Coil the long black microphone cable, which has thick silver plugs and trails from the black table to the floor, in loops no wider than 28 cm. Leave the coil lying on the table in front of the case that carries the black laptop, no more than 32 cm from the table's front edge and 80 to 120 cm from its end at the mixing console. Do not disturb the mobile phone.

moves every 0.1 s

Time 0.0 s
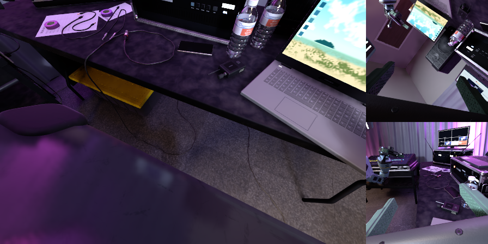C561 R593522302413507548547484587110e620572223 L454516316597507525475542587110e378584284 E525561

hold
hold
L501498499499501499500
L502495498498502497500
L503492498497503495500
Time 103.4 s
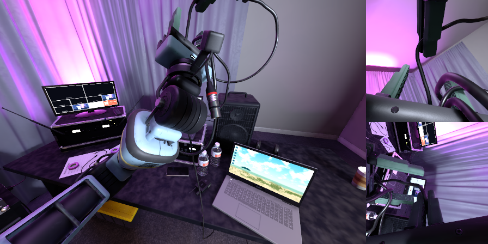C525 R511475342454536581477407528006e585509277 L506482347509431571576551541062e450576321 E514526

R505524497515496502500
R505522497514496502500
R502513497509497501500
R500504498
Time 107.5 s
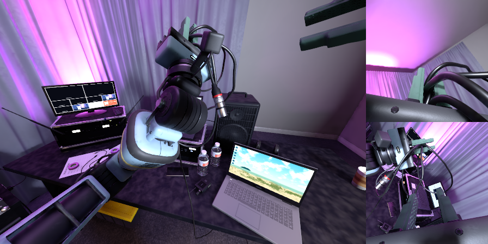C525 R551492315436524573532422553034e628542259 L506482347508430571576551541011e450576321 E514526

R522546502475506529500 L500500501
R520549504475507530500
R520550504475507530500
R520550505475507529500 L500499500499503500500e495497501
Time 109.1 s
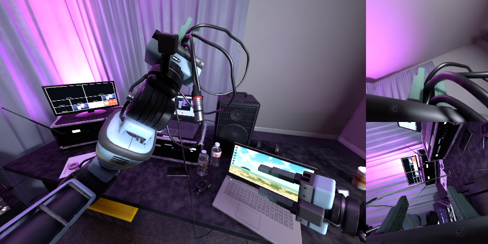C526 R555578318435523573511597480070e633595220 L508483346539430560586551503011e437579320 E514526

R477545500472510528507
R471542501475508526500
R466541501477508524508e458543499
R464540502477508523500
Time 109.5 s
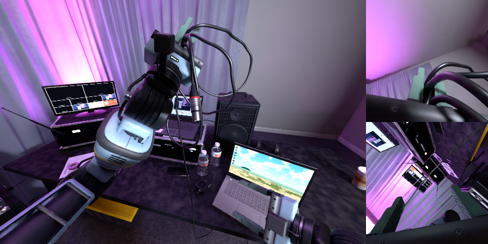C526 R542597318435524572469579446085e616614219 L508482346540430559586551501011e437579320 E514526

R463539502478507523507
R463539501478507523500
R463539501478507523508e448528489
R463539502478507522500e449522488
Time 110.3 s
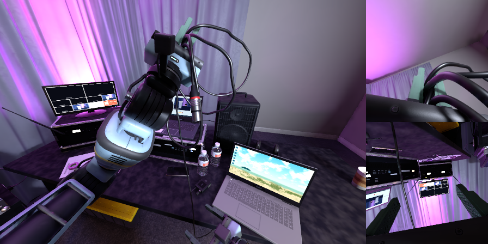C526 R514626320433525570430510430100e578634212 L508482346540430559586551501011e437579320 E514526

R501500500
hold
hold
hold
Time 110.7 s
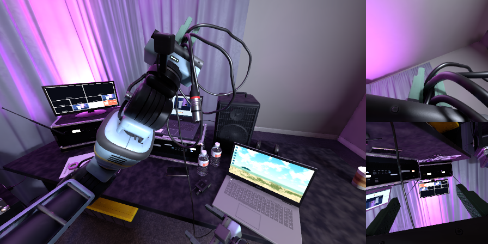C526 R514626320433526570430510430100e578634212 L508482346540430559586551501011e437579320 E514526

L499499500
hold
hold
hold
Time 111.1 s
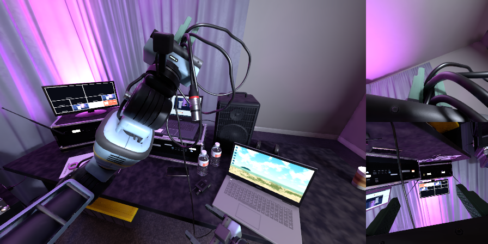C526 R514626320433526570430510429100e578634212 L508482346540430559586551501011e436579320 E514526

hold
R499499521497505497488
R497497541495510494476e451504529
R495496549494512494500e443500535 L499500501
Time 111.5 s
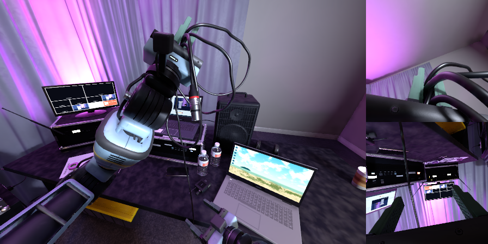C525 R514625329440531574425511434078e568635219 L508482346540430559586551501011e436579321 E514526

R495499547494511494481e450494536
R493501540496509495500e468492534
R490505534497506496477e484491530
R488509529e494492526
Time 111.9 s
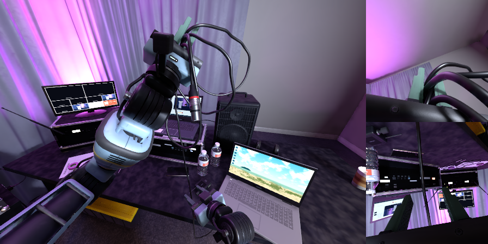C526 R510626347452540578418512444045e554632234 L508482346540430559586551501011e436579320 E514526

R487510524e498492521
R492508513e499496511 L501500500
Re499498503
hold
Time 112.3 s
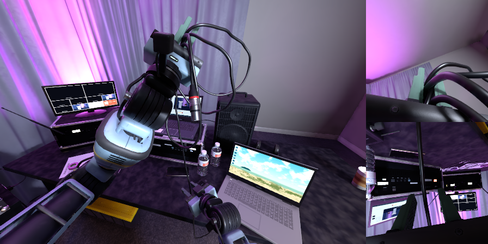C526 R507629353453541578418513444038e553630239 L508482346540430559586551501011e436579320 E514526

R500500500500500500462
hold
hold
hold
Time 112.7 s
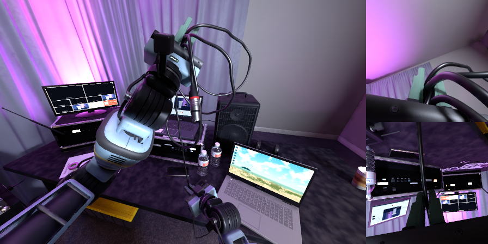C526 R507629353453541578418513444005e553630240 L508482346540430559586551501011e436579320 E514526

hold
hold
hold
hold
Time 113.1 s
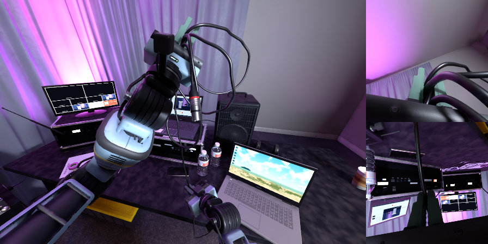C526 R507629353453541578418513444005e553630240 L508482346540430559586551501011e436579320 E514526

hold
hold
R509492496507491488500 L498502498500503501500
R518485491514481476500 L497504496500505501500
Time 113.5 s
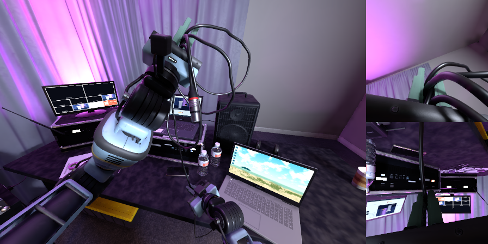C526 R510627352451541577426527438005e557630240 L507483345542430558586551499011e435579320 E514526

R521482489517477472500e564491515 L497504495499505500500
R521482489517477472500e562485516 L497504495499504500500
R522481490517478472500e558479517 L496504495500504500500
R523478492517478472500 L496504495500505500500
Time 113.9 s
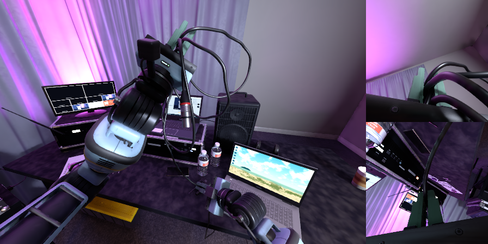C526 R519619348445545570469567432005e584624247 L506485343546431556586551493011e431581319 E514526

R528474496515478473500 L497505495500505500500
R533469499513479474500 L497505496500505500500
R536466501513480475500 L497504496500505500500
R537465503513481476500 L496504495500505500500e488501497
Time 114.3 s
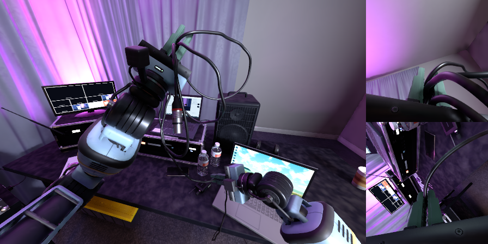C526 R534605347444554563519582446005e604608254 L504487341550431552585551487011e427583318 E514526

R537465503513481476500 L496504495500505500500
R538464503513481476500 L496504495499505500500
R537463502513480476500 L498503497
R534462501515480477500 L500500499500501500500
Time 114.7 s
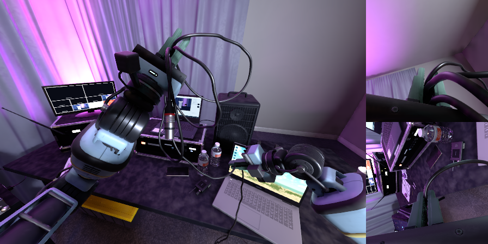C526 R551589348448562558560575474005e617590258 L503489339552431550584551482011e424584317 E514526

R530459497517480478500
R527456494519480480500
R524453492520479481500
R522453491520479482500
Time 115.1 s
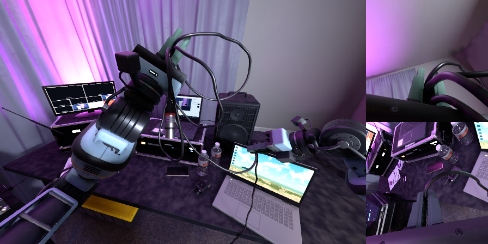C526 R562569345448561560582555515005e625578257 L503488339552431550584551482011e424584317 E514526

R521453493520479482500 L500500500
R520454496520480482500
R514455506520481483500
R507456517520482483500
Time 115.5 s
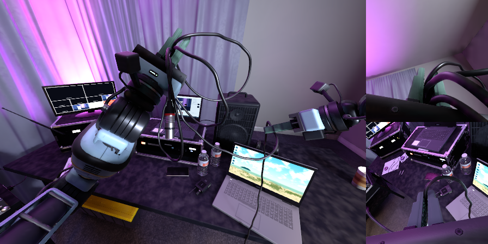C525 R570549346446558562583522552005e627567258 L503488339552431550584551482011e424584317 E514526

R500456525520483483500
R497456530520485483500
R496457532520485484500
R496457532520485484500
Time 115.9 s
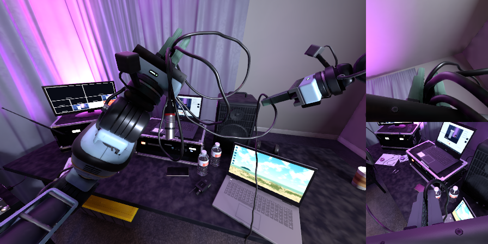C526 R569530359445553564568484571005e619555269 L503488339552431550584551482011e424584317 E514526

R492458530521485483500
R487458528522486482500
R480459524522486481500
R473459521523487480500
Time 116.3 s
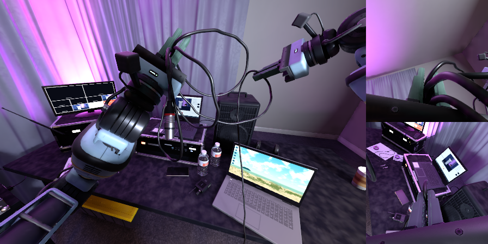C526 R562511371444548568542445572005e607540278 L503488339552431550584551482011e424584317 E514526

R470460519524487480500
R470460515524488480500
R473461503520490480500
R477461490517493481500 L500499500500499500500
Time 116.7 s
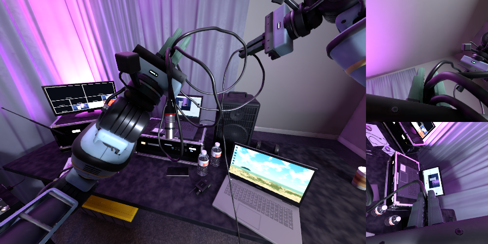C526 R550494374447542573508416554005e594527281 L503489339552431550584551483011e424584317 E514526

R480461479514495482500 L502496503500491500500
R481463472512496483500 L504494507499482500500
R482463469511497483500 L504493509499477500500
R484466471509497484500 L503493509500477500500
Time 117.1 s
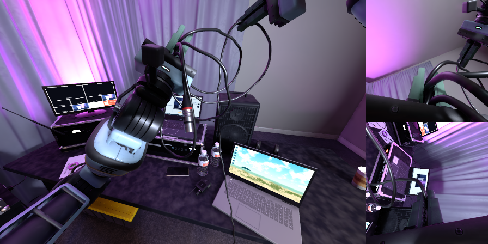C526 R541477363454542578482409538005e591516278 L504486343537431562586551505011e432582319 E514526

R489479482506498490500 L502492509500477500500e529489506
R493493495 L502493509500477500500e529487505
R483499504 L504494509500477500500e529488503
R468498505 L503493507500478499500e527488501
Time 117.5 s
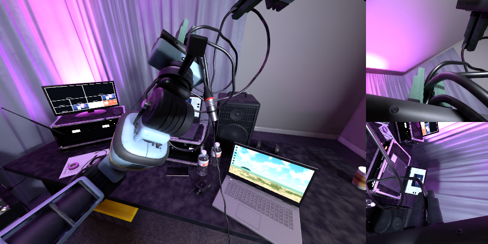C526 R534473361455542579476409535005e587511277 L505483346515431571579551534011e444577321 E514526

R458497504 L500495503500486499500
R456498505
R457498506
R462498505
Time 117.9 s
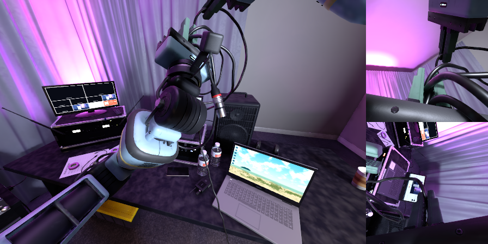C526 R516473363455542579476409535005e574507278 L506483347509431572576551540011e449575321 E514526

R478499503
hold
hold
hold
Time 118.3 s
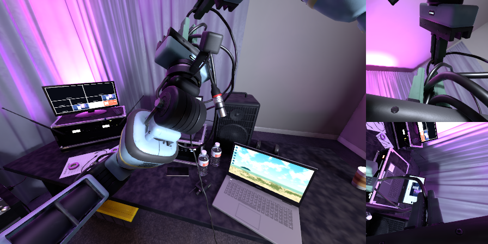C525 R512472364455542579476409535005e568506278 L506483347509431572576551540011e449575321 E514526

hold
R499500500
hold
hold
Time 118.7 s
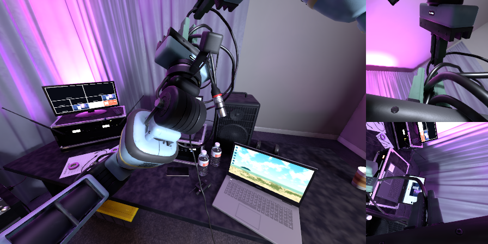C526 R512473364455542579476409535005e569506278 L506483347509431572576551540011e449575321 E514526

hold
hold
hold
hold
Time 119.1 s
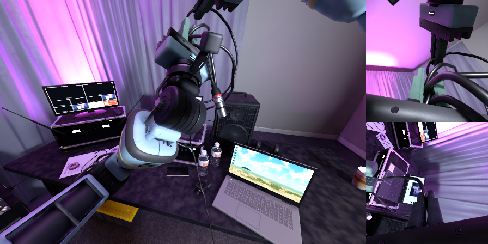C526 R512473364455542579476409535005e569506278 L506483347509431572576551540011e449575321 E514526

hold
hold
hold
hold
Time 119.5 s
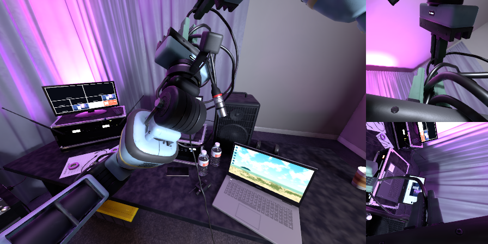C526 R512473364455542579476409535005e569506278 L506483347509431572576551540011e449575321 E514526

hold
R504499488
R508499479 L500499500500500500540
R507500482 L501499499500500500540
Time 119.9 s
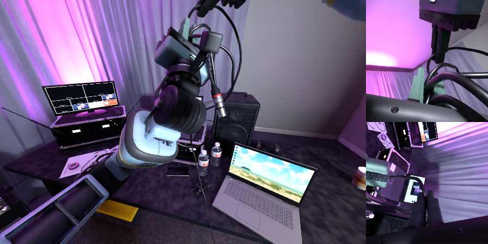C526 R514472358455541579477409534005e574507278 L506482347509431572576551540019e449575321 E514526

R502500487499500500500 L500499499500499500540
R497500482e508502500 L499500501500499500535
R496500474e513503499
R498500470e514501498
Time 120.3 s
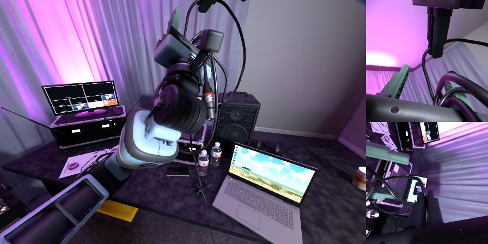C526 R513472349456542579477409535005e579507277 L505482346508431572576551541061e449575321 E514526

R498500470501501499500e513499498
R501509478502503498500
R504519488504505497500
R507526495505507496500 L500501501
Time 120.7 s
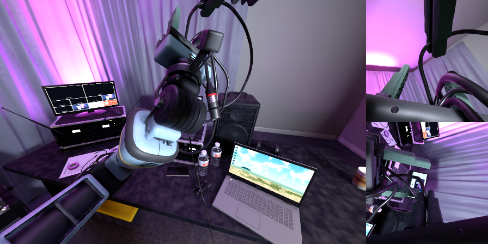C525 R514478341462539584475408532005e586510276 L505482347508431572576551541061e449575321 E514526

R508525497505507496500
R505516498503504498500
R501505499501501499500
hold
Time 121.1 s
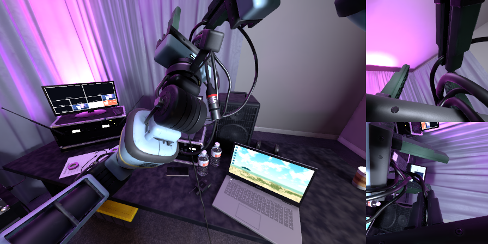C525 R516483340467537587474408530005e591513276 L505482346509431572576551541061e449575321 E514526

L499500501500500500460
L500500501500500500460
L500499500500500500460
L500499499500500500462
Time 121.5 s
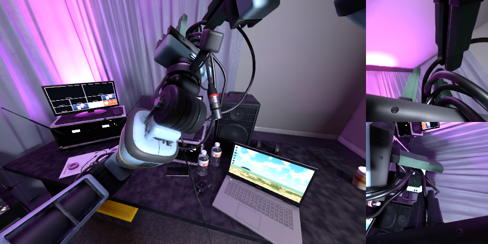C526 R516483340467537587474408530005e590513276 L505482346509431572576551541018e449575321 E514526

hold
hold
hold
hold
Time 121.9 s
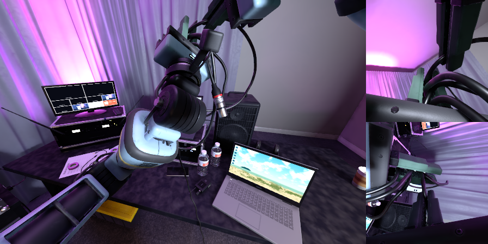C526 R516483340467537587474408530005e591513276 L505482346509431572576551541012e449575321 E514526

hold
hold
hold
hold
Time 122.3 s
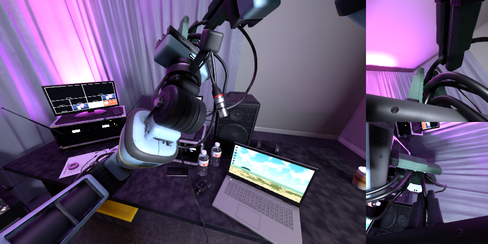C526 R516483340467537587474408530005e591513276 L505482346509431572576551541012e449575321 E514526

hold
hold
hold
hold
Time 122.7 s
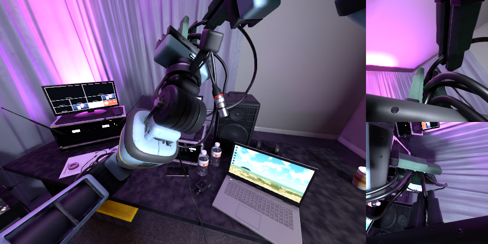C526 R516483340467537587474408530005e591513276 L505482346509431572576551541012e449575321 E514526

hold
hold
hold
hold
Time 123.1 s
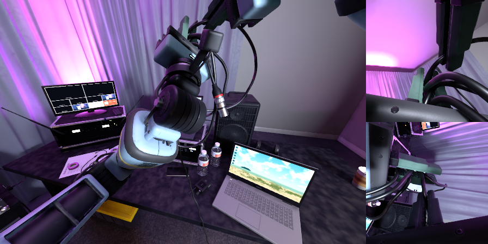C526 R516483340467537587474408530005e591513276 L505482346509431572576551541012e449575321 E514526

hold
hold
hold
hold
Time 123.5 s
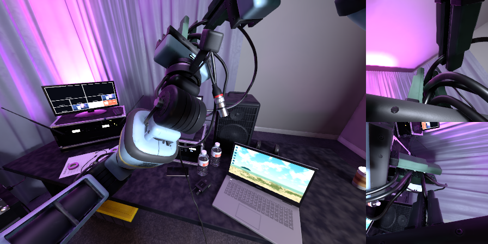C526 R516483340467537587474408530005e591513276 L505482346509431572576551541012e449575321 E514526

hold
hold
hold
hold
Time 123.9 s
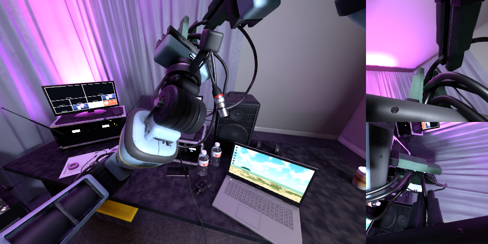C526 R516483340467537587474408530005e591513276 L505482346509431572576551541012e449575321 E514526

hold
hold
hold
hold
